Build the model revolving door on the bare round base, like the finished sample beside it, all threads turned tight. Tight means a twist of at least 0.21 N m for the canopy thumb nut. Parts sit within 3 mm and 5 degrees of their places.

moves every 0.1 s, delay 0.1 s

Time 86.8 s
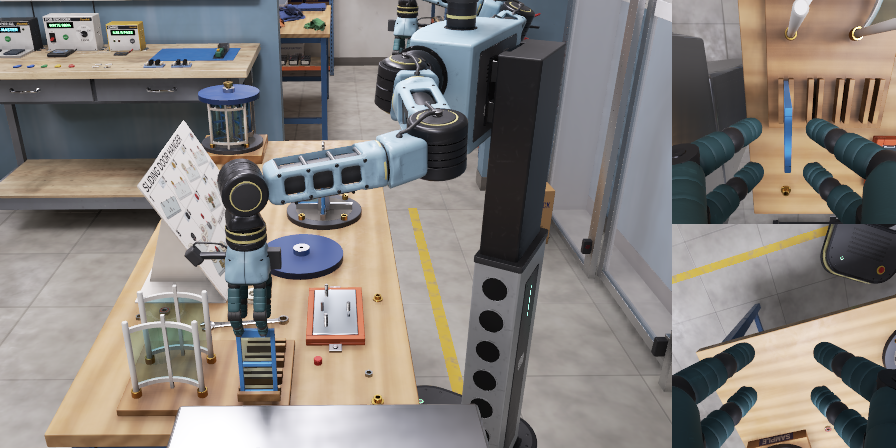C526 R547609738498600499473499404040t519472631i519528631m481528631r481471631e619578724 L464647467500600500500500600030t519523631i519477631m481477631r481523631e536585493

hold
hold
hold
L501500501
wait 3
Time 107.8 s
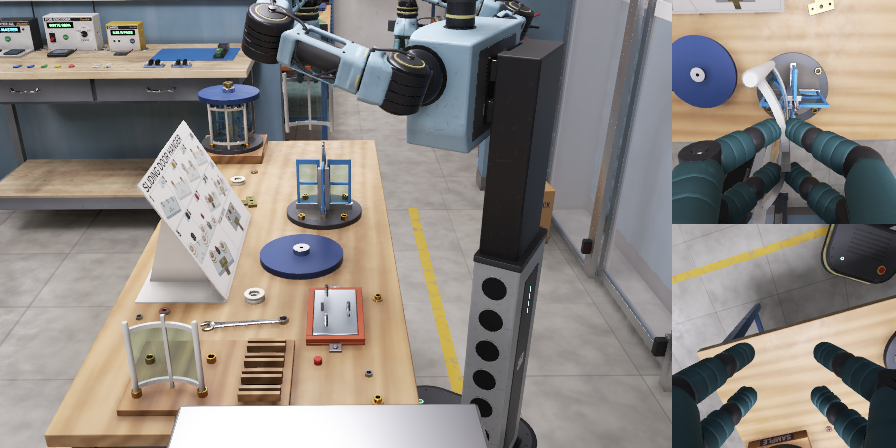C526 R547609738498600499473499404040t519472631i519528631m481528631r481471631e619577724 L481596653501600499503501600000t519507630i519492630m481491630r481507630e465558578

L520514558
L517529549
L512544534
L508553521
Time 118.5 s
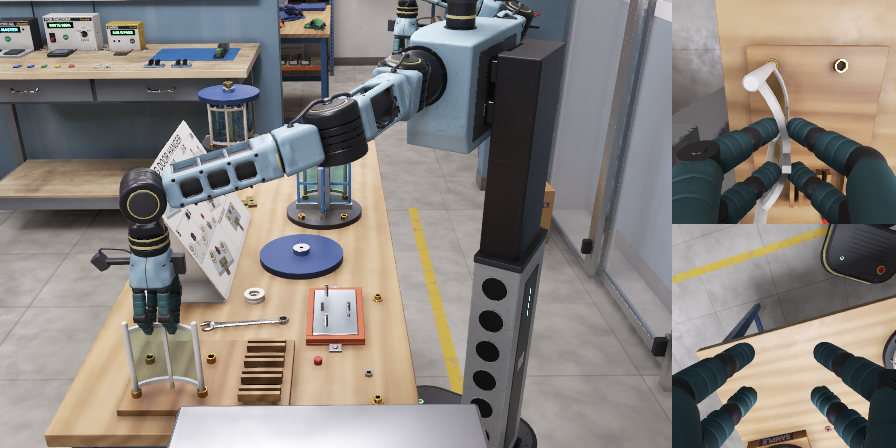C526 R547609738498600499473499404040t519472631i519528631m481528631r481471631e619578724 L427652473500600500500500600003t519509631i519490631m481490631r481510631e497582500

L502477501t500487493i500524487m500521489r500477488
L503460507500503500500t500486492i500526485m500522487r500475486e511503496
L507449516500509500500t500484491i500528482m500524485r500473483e517501492
L512449529500516500500t500482490i500530481m500527483r500471481e522503491
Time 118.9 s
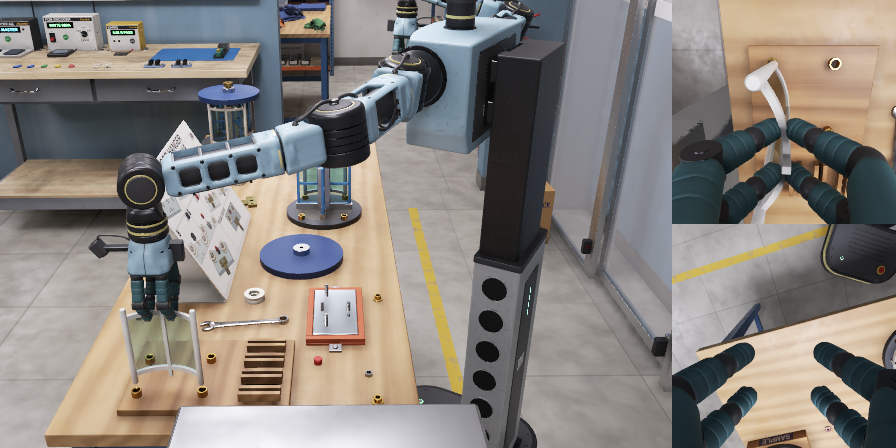C526 R546609738498600500473499404040t519472631i519528631m481528631r481471631e619578724 L427645474500600500502500600000t519508630i519492631m481492630r481507631e499582499

L518459543500524500500e528503490
L521473555500531500500e529505491
L523486562500535500500e526507493
L524494565500537499500
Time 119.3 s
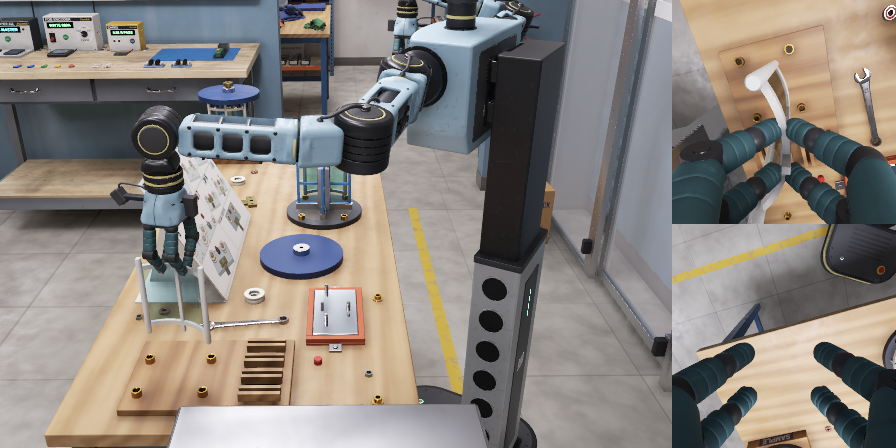C526 R547609738498600499473499404040t519472631i519528631m481528631r481471631e619578725 L432632488499600499529501596000t519507630i519492631m481492630r481507631e507584496

L525499566501537499500
L525501566501537499500
L526501567501537499500e511502498
L525500567501538499500e505502499
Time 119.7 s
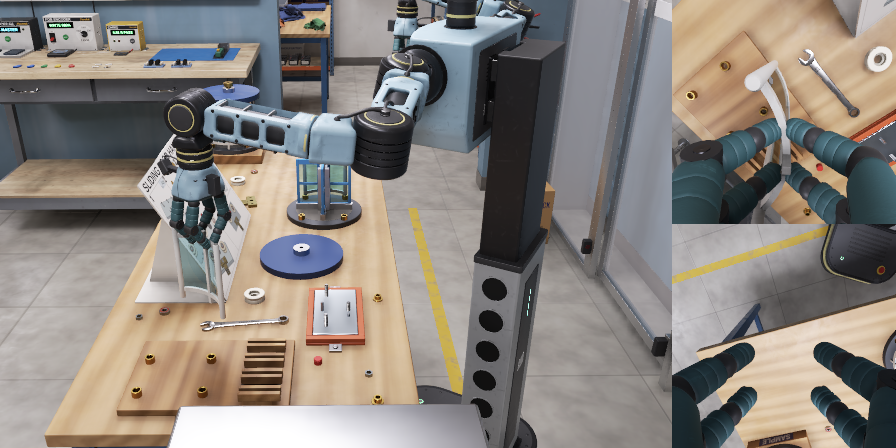C526 R547609738498600499473499404040t519472631i519528631m481528631r481471631e619577724 L440631510499600499565502576000t519507630i519492631m481492630r481507631e515585494

L525500567501538499500e500504500
L525501566502538499500
L525501567502537499500
L525501566501537499500
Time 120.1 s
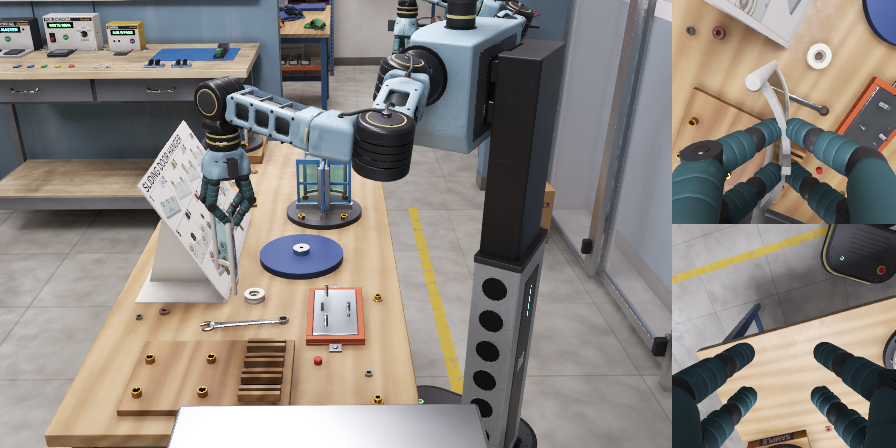C526 R547609738498600499473499404040t519472631i519528631m481528631r481471631e619577724 L448632531499600499591501541000t519507630i519492631m481492630r481507631e515586494

L525501567501537499500
L525501566501538499500e470496508
L525501567501538499500
L525500566501538499500
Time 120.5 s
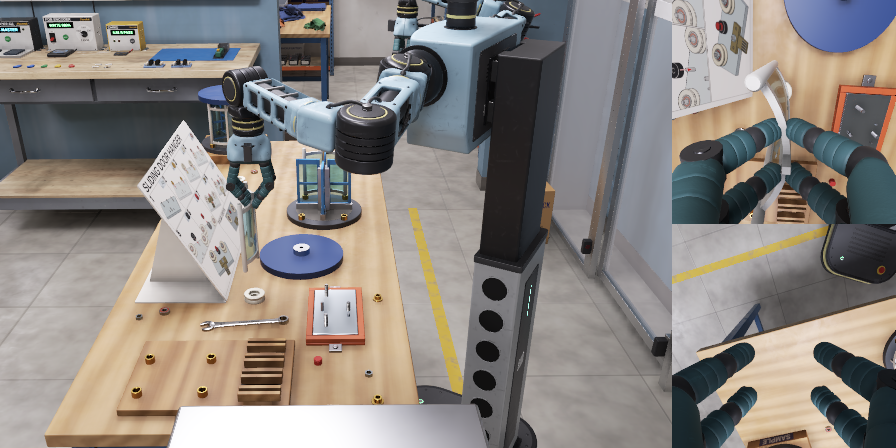C526 R547609738498600499473499404040t519472631i519528631m481528631r481471631e619577724 L457632553499600499600501500000t519507630i519492631m481492630r481507631e509583496

L525500566501537499500
L526500566501537499500
L526501566501537499500
L526501566501538499500
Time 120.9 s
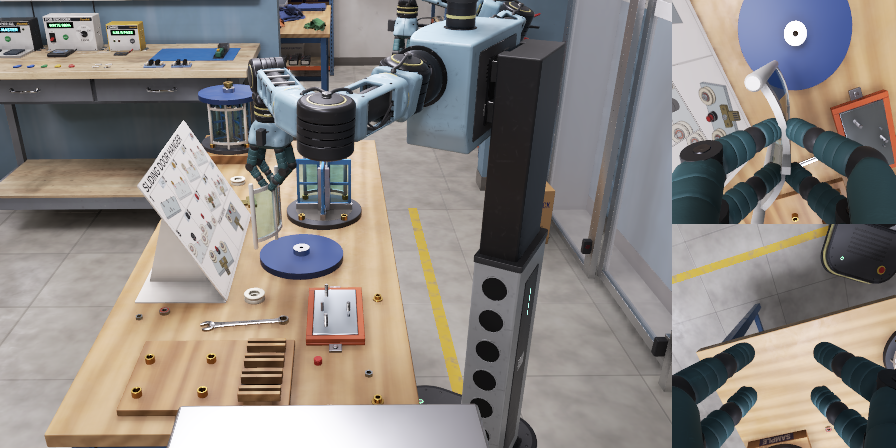C526 R547609738498600500473499404040t519472631i519528631m481528631r481471631e619578724 L465632575499600499591500459000t519507630i519492631m481492630r481507631e493581502

L525501566501538499500e445485549
L525501566501538499500
L525500566501538499500
L526500566501537499500t499483491m500528482
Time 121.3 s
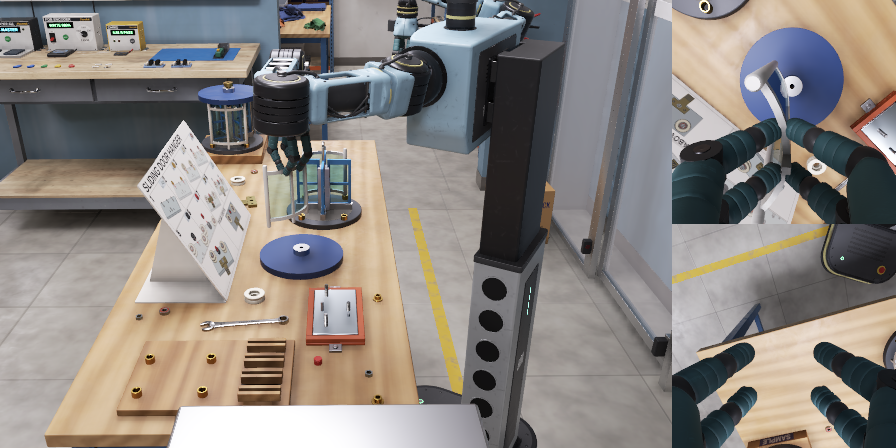C526 R547609738498600500473499404040t519472631i519528631m481528631r481471631e619578724 L473633596500600499566499425000t519507630i519492631m481492630r481507631e475576518

L526500566501537499500
L526502565501537500500
L525505564501537500500
L522514558502533500500e487502567
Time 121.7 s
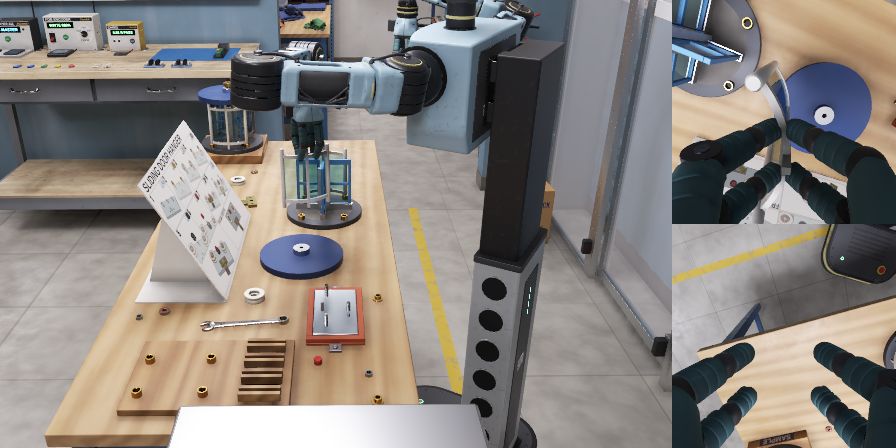C526 R547609738498600500473499404040t519472631i519528631m481528631r481471631e619578724 L481633618500600499529499404000t519507630i519492631m481492630r481507631e463573542

L519528547501528500500e493508558
L514538532501519500500
L508539517501511500500
L504531506
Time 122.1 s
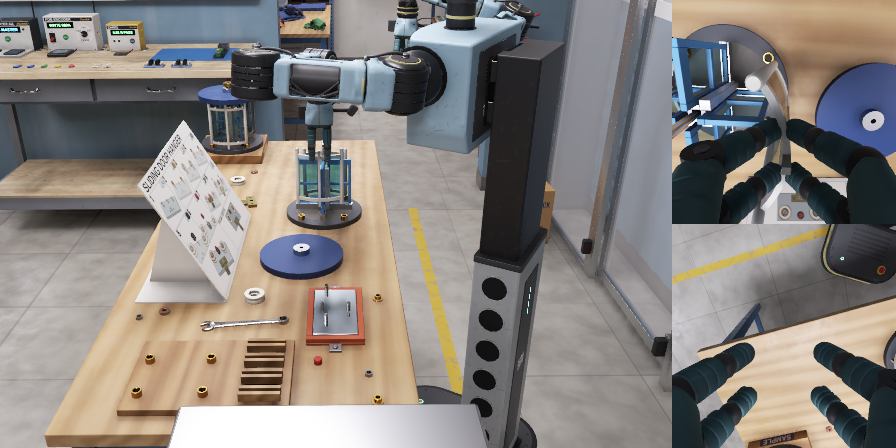C526 R547609738498600499473499404040t519472631i519528631m481528631r481471631e619578724 L487642634499600499500499400000t519507630i519492631m481492630r481507631e460574562

hold
hold
hold
hold
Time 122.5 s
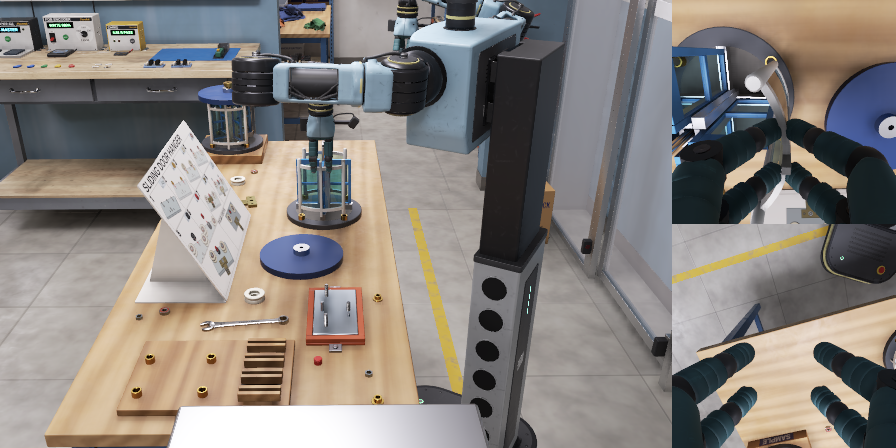C526 R547609738498600499473499404040t519472631i519528631m481528631r481471631e619578724 L488648634500600500497500400000t519507630i519492631m481492630r481507631e460578565

hold
L502501498502498500500
L503501498504497500500
L503502497
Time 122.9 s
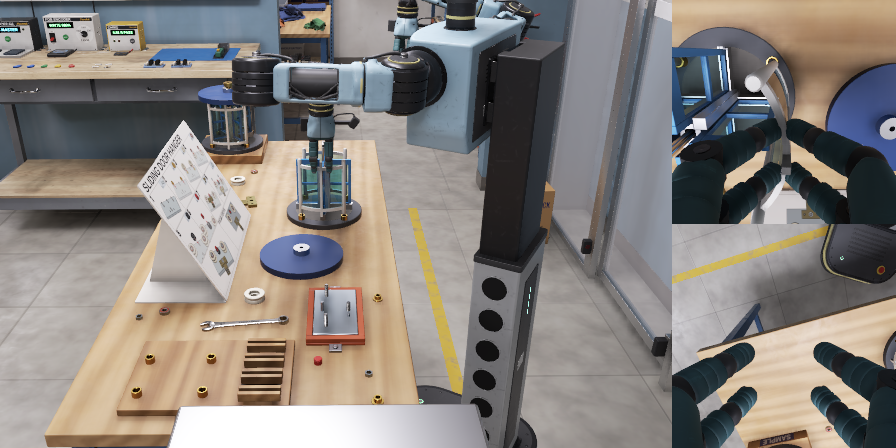C526 R547609738498600499473499404040t519472631i519528631m481528631r481471631e619578724 L488648635500600501498501400000t519507630i519492631m481492630r481507631e460578565

L501501498502498501500
L501501498
L500502499
L501504499
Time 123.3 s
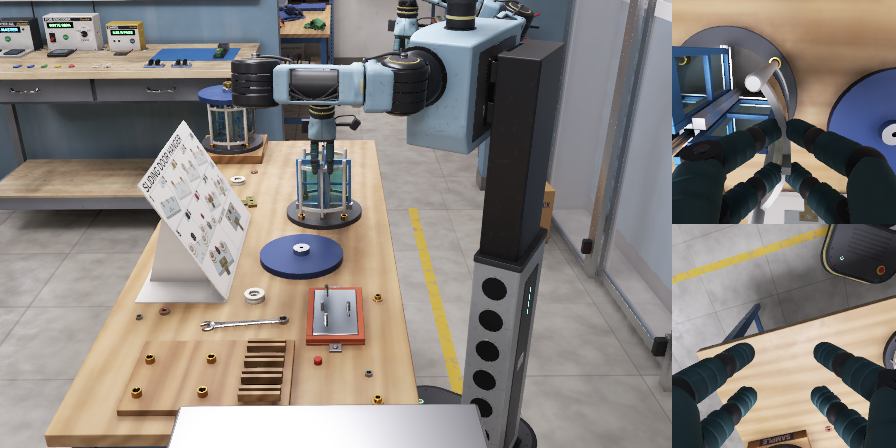C526 R547609738498600499473499404040t519472631i519528631m481528631r481471631e619578724 L488649634499600503501503400000t519507630i519492631m481492630r481507631e460579564

L501507499
L501509498
L500509498
hold
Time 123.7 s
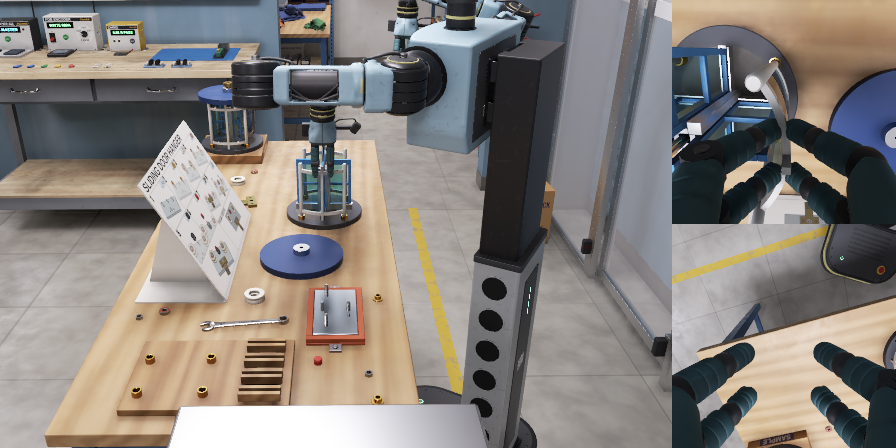C526 R547609738498600499473499404040t519472631i519528631m481528631r481471631e619578724 L488651634499600503501503400000t519507630i519492631m481492630r481507631e460580564

Li501530480r501472482
hold
L501500499
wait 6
Lt500491496i500516492m500515492r500485493
Lt500500499i500501500m500501500r500499500
L501499499t500502500i500498500m500498500r500502500
L501496499t500504500i500496500m500496500r500504500
